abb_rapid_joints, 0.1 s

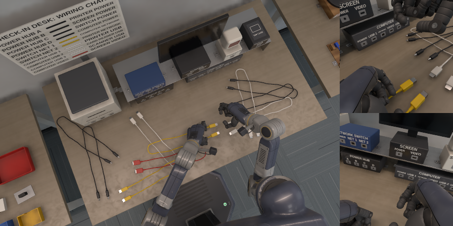R joints 96 13 -63 125 48 -96 5, 382 -248 896, 4 47 -88, 100 -9 0, 14, tips 17 26 107, 17 67 108, 6 44 74, -10 40 67, -21 39 60. L joints -37 11 -13 96 7 -62 36, 352 -176 790, -19 -43 -88, -91 41 0, 14, tips 17 -27 106, 17 -67 108, 6 -43 74, -10 -40 66, -21 -39 60. Torso joints 538. Base. Camera 302 36 1996, 17 -8 -98, -42 -91 0
T_ROB_R: MoveAbsJ [96.0,12.9,-63.4,125.3,48.3,-96.0,5.2], vmax, fine, tool0;
T_ROB_R: g_MoveTo 14.4;
T_ROB_R: Set_thumb [17.3,26.0,106.9];
T_ROB_R: Set_index [17.4,67.2,107.6];
T_ROB_R: Set_middle [6.2,43.5,74.3];
T_ROB_R: Set_ring [-9.6,40.0,66.5];
T_ROB_R: Set_little [-20.8,39.0,60.0];
T_ROB_L: MoveAbsJ [-37.3,11.3,-12.8,95.9,6.7,-61.9,35.8], vmax, fine, tool0;
T_ROB_L: g_MoveTo 13.6;
T_ROB_L: Set_thumb [17.3,-26.7,106.2];
T_ROB_L: Set_index [17.4,-67.2,107.5];
T_ROB_L: Set_middle [6.2,-43.5,74.5];
T_ROB_L: Set_ring [-9.6,-40.0,66.4];
T_ROB_L: Set_little [-20.8,-39.1,60.0];
Set_torso [537.9];
Set_base [0.0,0.0,0.0];

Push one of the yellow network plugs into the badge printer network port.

T_ROB_R: g_MoveTo 14.7;
T_ROB_R: Set_thumb [17.4,25.9,106.9];
T_ROB_R: Set_index [17.3,67.4,107.6];
T_ROB_R: Set_middle [6.2,43.5,74.2];
T_ROB_R: Set_ring [-9.7,39.5,66.1];
T_ROB_R: Set_little [-20.6,39.1,60.1];
T_ROB_L: MoveAbsJ [-37.7,11.5,-13.0,95.5,6.4,-61.7,36.4], vmax, fine, tool0;
T_ROB_L: g_MoveTo 14.3;
T_ROB_L: Set_index [17.3,-67.3,107.6];
T_ROB_L: Set_middle [6.2,-43.3,75.1];
T_ROB_L: Set_ring [-9.7,-39.5,65.9];
T_ROB_L: Set_little [-20.6,-39.1,60.1];
Set_base [-0.1,-0.2,0.0];
